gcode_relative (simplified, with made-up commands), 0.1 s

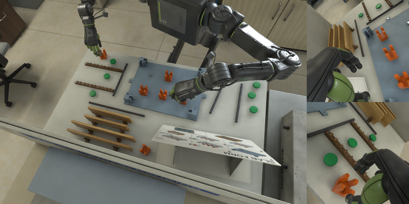R 348 -352 74, 0 1 -100, 78 62 0, 51, tips 15 14 124, 23 80 126, 7 80 125, -10 40 66, -21 39 59. L 400 263 194, 0 0 -100, -50 87 0, 49, tips 15 -15 124, 24 -79 125, 7 -79 125, -10 -40 66, -21 -39 59. Base. Camera 740 435 916, -31 -33 -89, -59 80 -9

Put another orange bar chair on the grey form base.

T1 G91 G1 X0.1 Y0.0 Z-3.8 A0.0 B0.0 C0.0 S51.6
T2 G91 G1 X0.0 Y0.0 Z0.0 A0.0 B0.0 C0.0 S49.7
